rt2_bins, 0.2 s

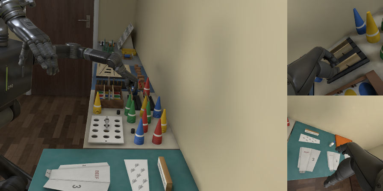R 401 -320 435, 0 0 -100, 99 -15 0, 96, tips 15 -12 123, 21 106 124, 4 106 125, -13 107 122, -28 104 102. L 535 478 77, 6 2 -100, -95 -31 -6, 0, tips 15 -40 124, 24 -54 125, 8 -54 126, -10 -41 57, -22 -42 51. Base. Camera 819 -1018 680, -12 92 -38, 98 17 10

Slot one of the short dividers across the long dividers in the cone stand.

0 128 128 128 128 128 128 0 128 128 128 128 128 128 128 128 128 128 128 128 128 128 128 121 130 144 128 128 121 255 128 128 128 128 128 128 128 128 128 128 128 128 128 128 128 128 128 128
